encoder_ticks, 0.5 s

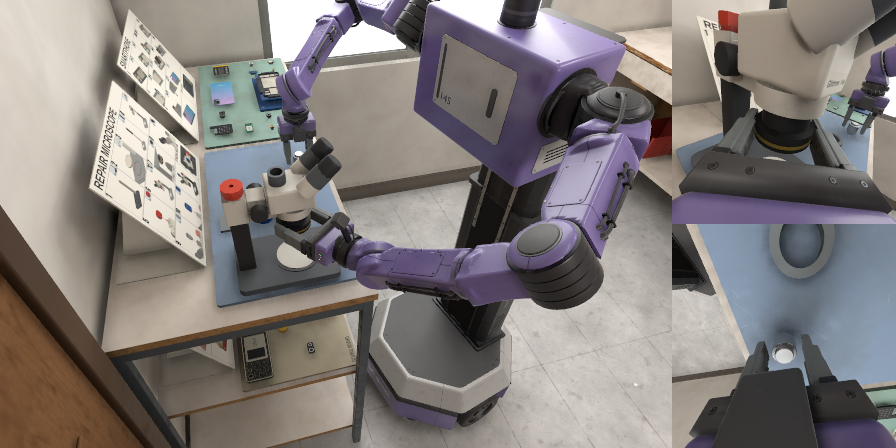R joints 130 96 25 128 -84 -86 -14, 342 -365 879, 0 0 -100, 97 -24 0, 48. L joints 83 33 54 102 103 -45 -3, 496 -53 970, 42 -91 0, -91 -42 0, 71. Torso joints 813. Base. Camera 739 575 1607, -34 -63 -70, -88 48 0
3523,3140,2334,3507,1089,1065,1894,48,2990,2425,2662,3208,3218,1539,2015,71,813,0,0,2048

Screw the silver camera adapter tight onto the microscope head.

3525,3136,2336,3509,1095,1062,1893,26,2990,2424,2663,3208,3219,1539,2013,61,813,0,0,2048
